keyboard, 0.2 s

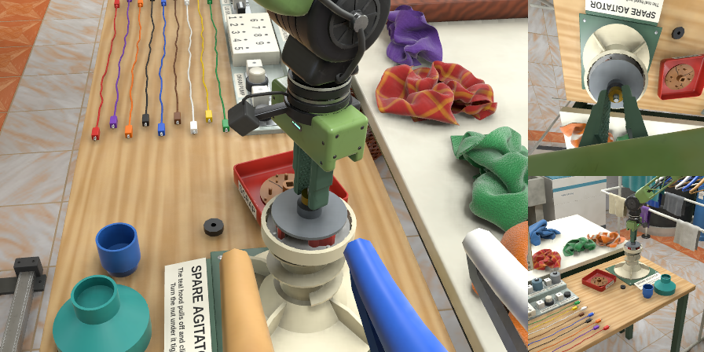R 58 460 516, 0 100 0, -49 0 87, 20. Camera 665, 1 64 77, 100 -1 0

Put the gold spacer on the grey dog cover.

> f4 x3
